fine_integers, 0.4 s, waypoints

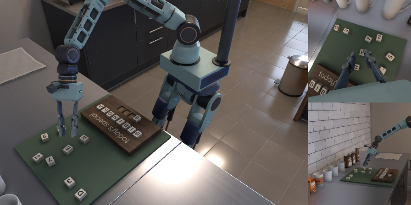R 668 36 104, 36 36 -86, 70 -71 -1, 31. Base. Camera 842 745 806, -49 -59 -65, -77 63 1
66810,3590,10439,-26331,-10778,-7147,3086,0,0,0

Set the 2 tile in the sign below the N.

78047,1317,8080,-28994,-4808,-8309,3086,5,1,0
